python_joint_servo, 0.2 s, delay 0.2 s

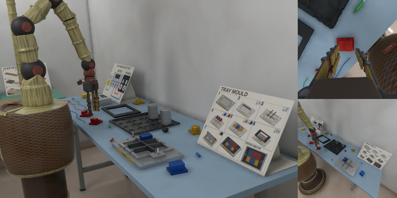R joints -19 -5 45 121 2 18 63, 344 110 893, 0 1 -100, -72 -69 -1, 49. Torso joints 252. Base. Camera -10 -1777 1376, 35 91 -23, 93 -37 -7
arm.servo_j([-0.325, -0.092, 0.793, 2.112, 0.039, 0.322, 1.093])
arm.gripper.move(0.049)
torso.move(0.252)
base.move(0.000, 0.000, 0.000)

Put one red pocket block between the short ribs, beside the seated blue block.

arm.servo_j([-0.309, -0.032, 0.849, 2.079, 0.052, 0.239, 1.063])
